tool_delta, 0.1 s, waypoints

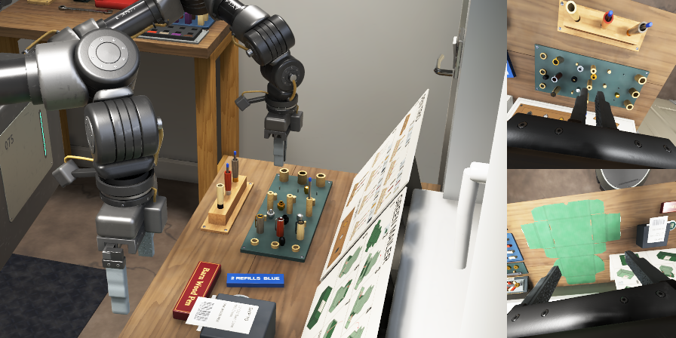R -150 640 836, 0 100 0, 14 0 99, 110. L 63 874 1562, 0 100 -1, 26 1 97, 15. Base. Camera 1022, 0 50 87, 100 -1 0

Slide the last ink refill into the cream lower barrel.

R501500499 L432501510500499500503 B500500500
